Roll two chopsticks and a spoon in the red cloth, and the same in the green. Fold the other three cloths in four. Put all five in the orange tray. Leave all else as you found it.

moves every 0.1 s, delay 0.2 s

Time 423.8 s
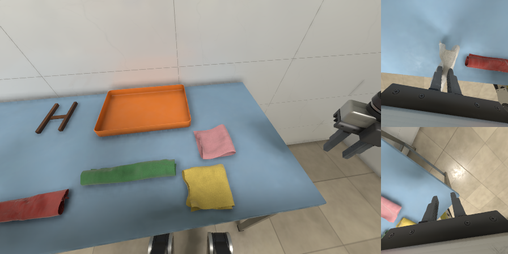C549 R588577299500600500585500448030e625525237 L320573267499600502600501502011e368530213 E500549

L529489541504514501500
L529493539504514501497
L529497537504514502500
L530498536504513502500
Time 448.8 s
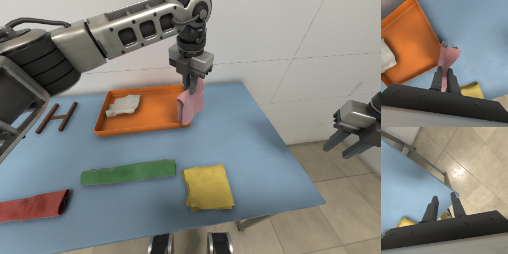C549 R588578299500600500585500448030e625525237 L494567349497599511581509443012e435524306 E500549

L482500520505516503500
L483500520504517503500
L483500521504516504500
L483501521505516504500
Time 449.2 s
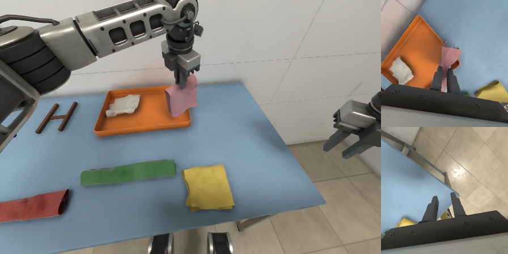C549 R588578299500600500585500448030e625525237 L485567359495598519562518424012e430523306 E500549

L483501520505516504500
L486501516503512503500
L491500511502508501500
L495500506501505501500
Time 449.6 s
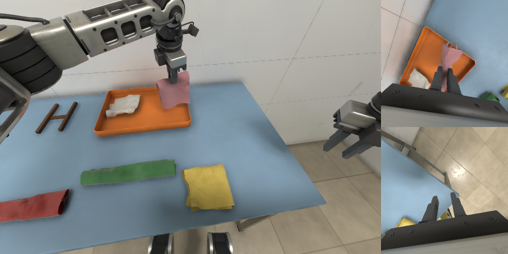C549 R588578299500600500585500448030e625525237 L479567367495596526544525414012e428523305 E500549

hold
L500500500500500500500
L501500500
hold
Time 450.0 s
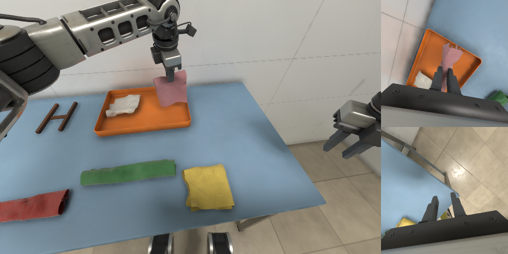C549 R588578299500600500585500448030e625525237 L477567369495596527539527412012e427522305 E500549

hold
hold
hold
hold
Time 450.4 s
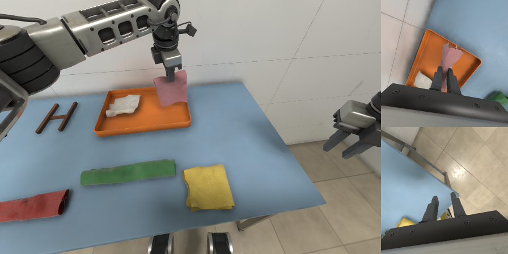C549 R588578299500600500585500448030e625525237 L477567369496596527539527412012e427523305 E500549

hold
L495501511502503501500
L489502522505506503500
L485505530507509505500
L485508533508511506500
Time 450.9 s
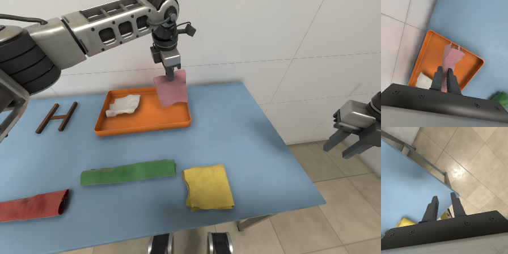C549 R588578299500600500585500448030e625525237 L475567373495595530535530411012e427523305 E500549

L487512530509512506500
L490514523510511506500
L493519516508507504500
L497523510506504502500
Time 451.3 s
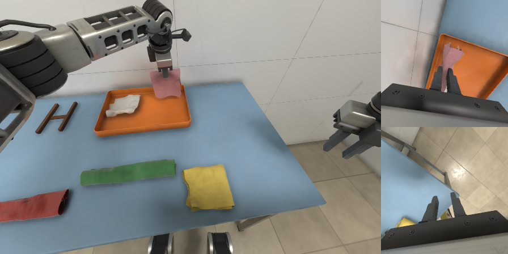C549 R588578299500600500585500448030e625525237 L470572385493591541519542411012e429524306 E500549

L499525505504502501500
L500525500503501501500
L501522495502500500500
L502521491502500500500
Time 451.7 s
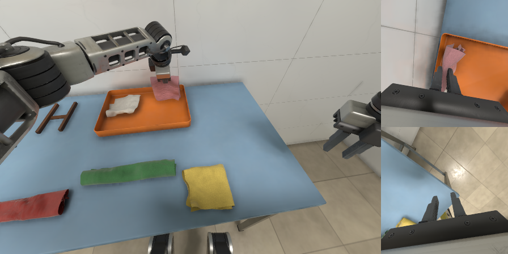C549 R588578299500600500585500448030e625525237 L469581388493587549513550414012e428529305 E500549

L501519489
L502519488501500500500
L502518488502500500500
L502518487
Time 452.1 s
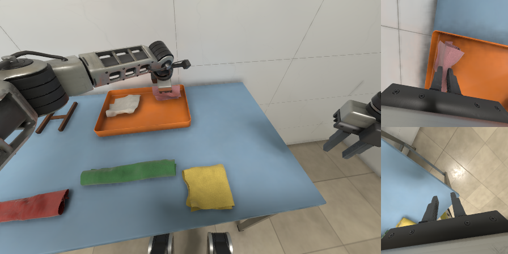C549 R588578299500600500585500448030e625525237 L469590385492586551512552415012e425534305 E500549

L502517487502500500500
L501515488
L501514488
L502512490
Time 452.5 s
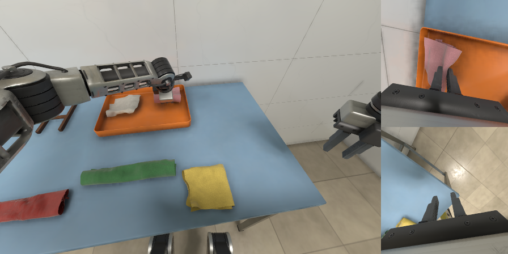C549 R588578299500600500585500448030e625525237 L470598379492584554512554417012e421537303 E500549

L501509493
L501505495
L500502497
hold
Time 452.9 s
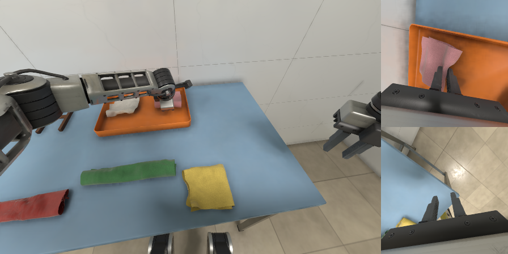C549 R588578299500600500585500448030e625525237 L471602375492584554512554417012e419540302 E500549

hold
hold
L501500498
L502500495
L501501492
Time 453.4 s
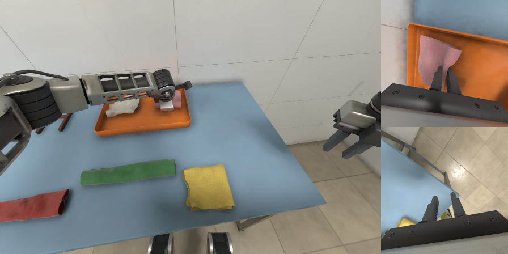C549 R588578299500600500585500448030e625525237 L471602375492584554512554417012e419540302 E500549

L501501489
L501501488
L502501488
L502501489
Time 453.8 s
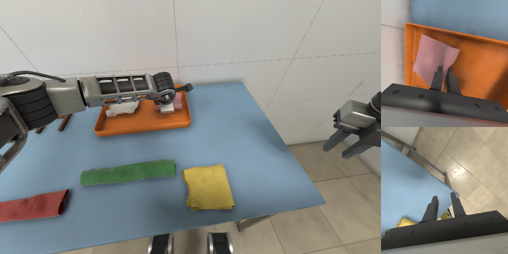C549 R588578299500600500585500448030e625525237 L472603371492584554512554417012e418540302 E500549

L501501489
L501501491
L501501494
hold
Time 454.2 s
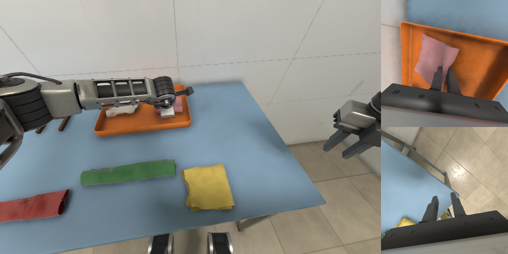C549 R588578299500600500585500448030e625525237 L472603366492584554512554417012e416540301 E500549

L500500499
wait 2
L501500498
L501500496
L502500493
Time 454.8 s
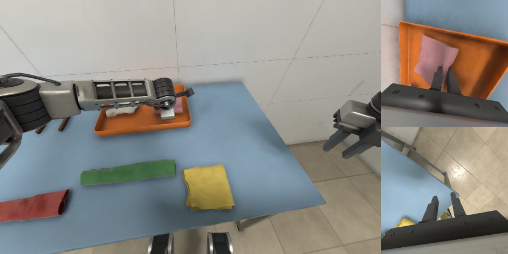C549 R588578299500600500585500448030e625525237 L472603365492584554512554417012e415540301 E500549

L503500491
L504500491
L503500491
L502500493
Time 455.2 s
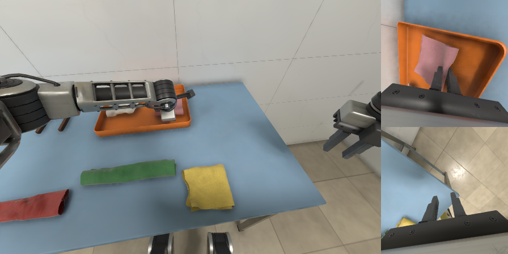C549 R588578299500600500585500448030e625525237 L473603362492584554512554417012e415540301 E500549

L501500495
hold
hold
hold
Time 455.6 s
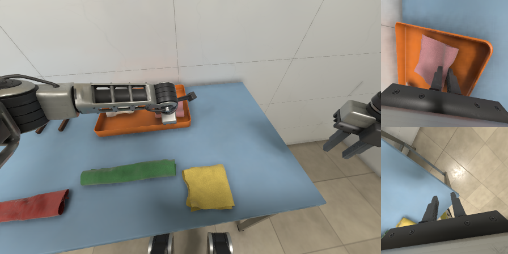C549 R588578299500600500585500448030e625525237 L474603359492584554512554417012e414541300 E500549

L500500503
L500500507
L499500512
L498500515
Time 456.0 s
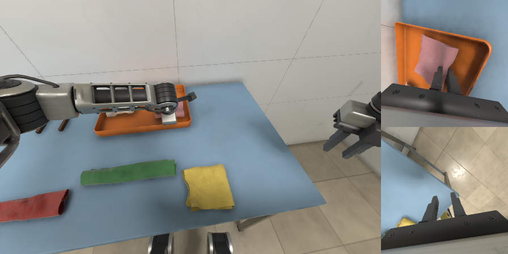C549 R588578299500600500585500448030e625525237 L474603360492584554512554417012e415541301 E500549

L498500515
L498500515
L498500515
L498500516
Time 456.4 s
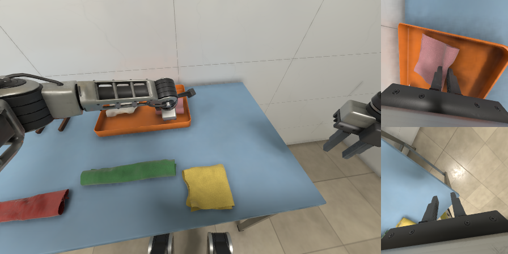C549 R588578299500600500585500448030e625525237 L473603365492584554512554417012e416541301 E500549

L498500516
L498500515
L499500511
L499500508
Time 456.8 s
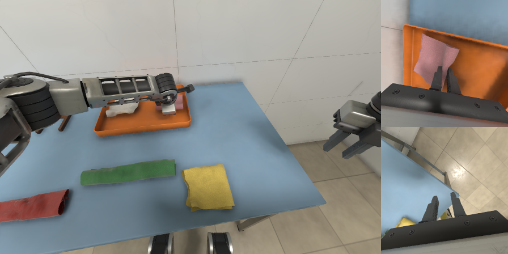C549 R588578299500600500585500448030e625525237 L472603372492584554512554417012e419541302 E500549

hold
hold
L500500500
hold
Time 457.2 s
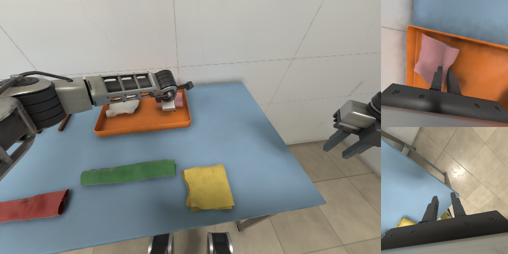C549 R588578299500600500585500448030e625525237 L472603376492584554512554417012e421541303 E500549

L500500501500499501510
L500499503500499501509
L500497504500500500516
L499495500499500499500
L500493494498500499500
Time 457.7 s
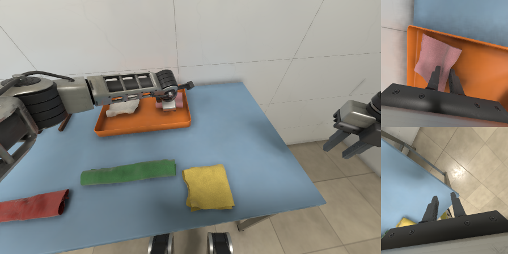C549 R588578299500600500585500448030e625525237 L472603376491584554512554417021e422541303 E500549

L502491487497500500500
L503489482496500500503
L499484479493500499500
L494478478490500498505
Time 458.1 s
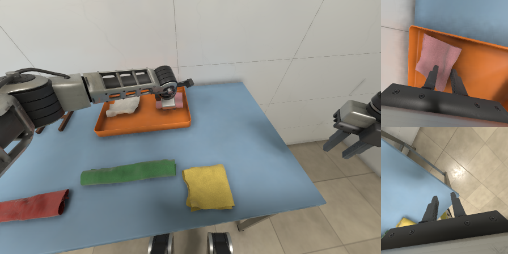C549 R588578299500600500585500448030e625525237 L472600374492585552513552416030e420539303 E500549

L488473477489500498500
L482473477488500499503
L477480480489500499500
L473488484490500498500
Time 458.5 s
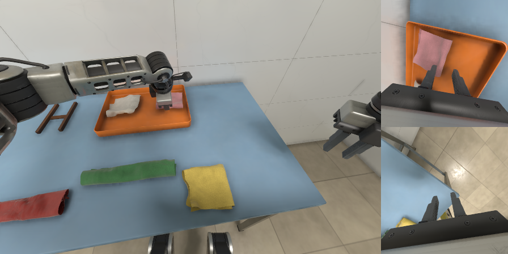C549 R588578299500600500585500448030e625525237 L470591364494591541514541410038e414534301 E500549

L469495487492500499500
L466497489493500499504
L462499491494500499500
L457499493494500499500
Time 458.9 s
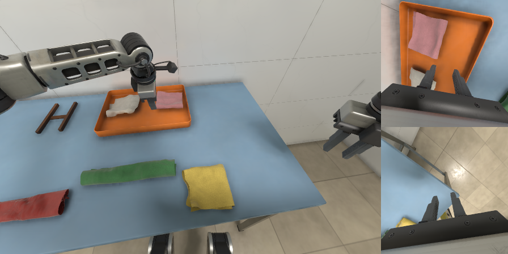C549 R588578299500600500585500448030e625525237 L459585357496596527514528405041e404531297 E500549

L453499495494500500500
L452499497494500500503
L460500499496500499500
L471500501497500499500
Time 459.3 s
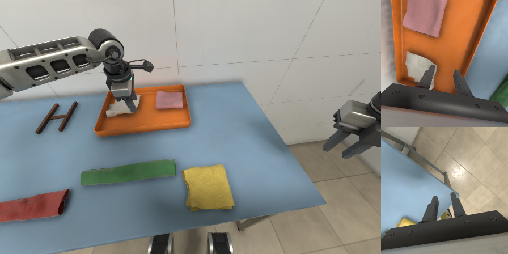C549 R588578299500600500585500448030e625525237 L441585354497598519514519403045e394530290 E500549

L485500501
hold
hold
hold
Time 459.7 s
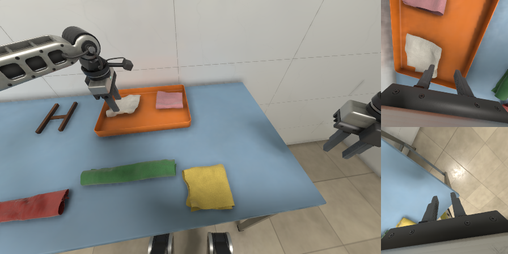C549 R588578299500600500585500448030e625525237 L428585354498599514514514402048e389530286 E500549

hold
L495505506499500500500
L491510512498500500500
L487516517496500500500
L486518519495500500500
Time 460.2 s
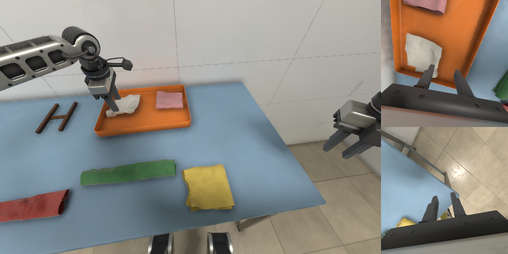C549 R588578299500600500585500448030e625525237 L427585355498599514515514402048e389530287 E500549

L488519517496500499500
L492519512497500499500
L495519508498500500500
L497518506499500500500
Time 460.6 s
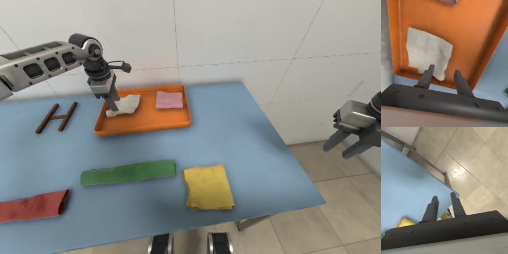C549 R588578299500600500585500448030e625525237 L422592362499600507515507401048e395533291 E500549

L498517503
L499514502
L500512501
L500510500
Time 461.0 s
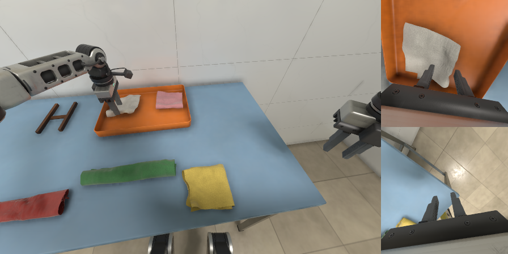C549 R588578299500600500585500448030e625525237 L420600365499600505515505401048e399536294 E500549

L500507500
L500503500
hold
hold
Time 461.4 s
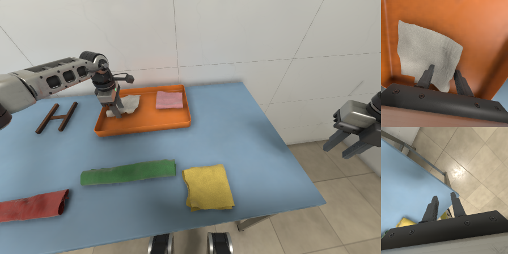C549 R588578299500600500585500448030e625525237 L420605365499600505515505401048e400538294 E500549

L500501500
hold
hold
hold
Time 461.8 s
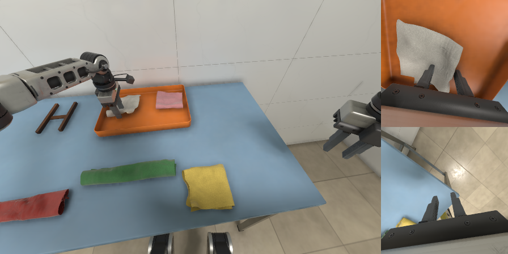C549 R588578299500600500585500448030e625525237 L420605365499600505515505401048e400539294 E500549

L500501500
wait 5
L500501500499500500496
L500501501
L500501502500500500495
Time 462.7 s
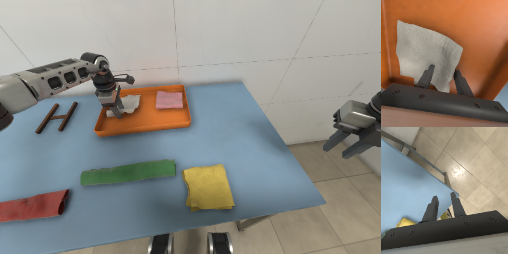C549 R588578299500600500585500448030e625525237 L420605365499600505515505401048e400539294 E500549

L499500503
L499501503500500500495
hold
L500501502500500500496
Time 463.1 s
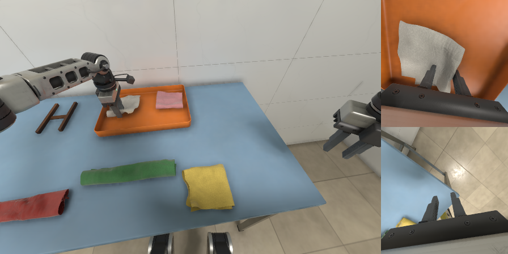C549 R588578299500600500585500448030e625525237 L420606366499600505515505401040e401539295 E500549

L500501503
L500501503500500500496
L499501502
L499502502500500500496
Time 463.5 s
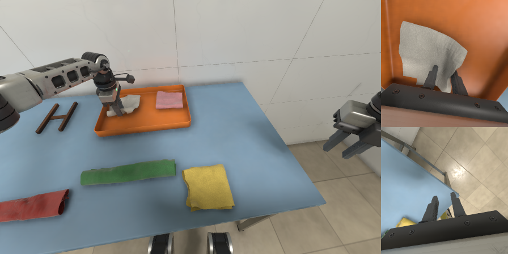C549 R588578299500600500585500448030e625525237 L420606367499600505515505401031e403539295 E500549

L499502503
L500501502500500500495
L500501502
L500502502
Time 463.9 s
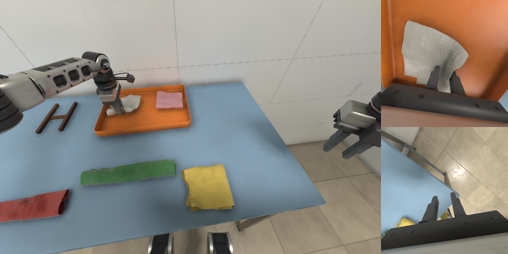C549 R588578299500600500585500448030e625525237 L420606368499600505515505401024e404539296 E500549

hold
hold
L499501500
hold
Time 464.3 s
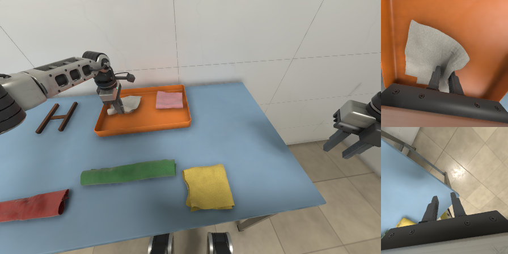C549 R588578299500600500585500448030e625525237 L420606369499600505515505401019e404539296 E500549

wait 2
L499501501500500501496
hold
L500502502499500500496
L500501502
L500501502500500500496
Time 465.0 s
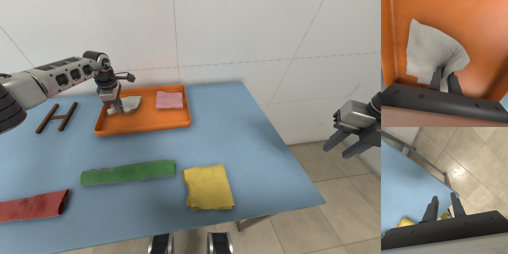C549 R588578299500600500585500448030e625525237 L419605369499600505515505401012e405539297 E500549

L500501502
L500501503500500500497
L500501503
L500501502500500500497
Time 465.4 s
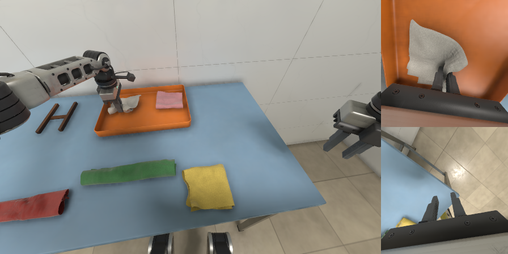C549 R588578299500600500585500448030e625525237 L419605370499600504515505401003e406539297 E500549

hold
L499501501
hold
L500501501
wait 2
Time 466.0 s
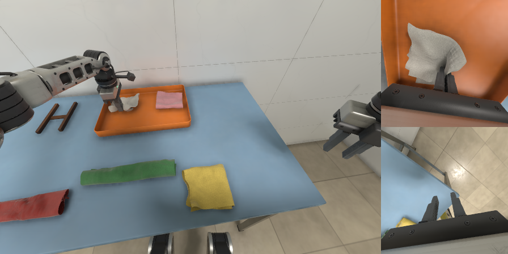C549 R588578299500600500585500448030e625525237 L419605371499600504515504401003e407539298 E500549

hold
L500500500
hold
L500498500
L500497500
L500496501
L500496501
L500494501
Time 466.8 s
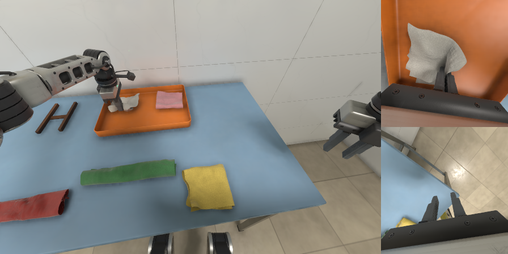C549 R588578299500600500585500448030e625525237 L419605371499600504515504401003e407539298 E500549

L501492501501500500500
L503487501502500500500
L505483502503500500500
L506479503503500500500
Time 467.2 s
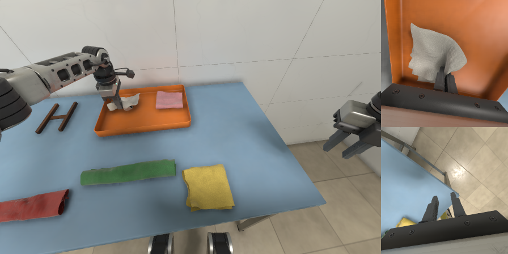C549 R588578299500600500585500448030e625525237 L419602371499600505515505401003e407537298 E500549

L507476503502500500500
L507475502502500500500
L507475502
L507476502
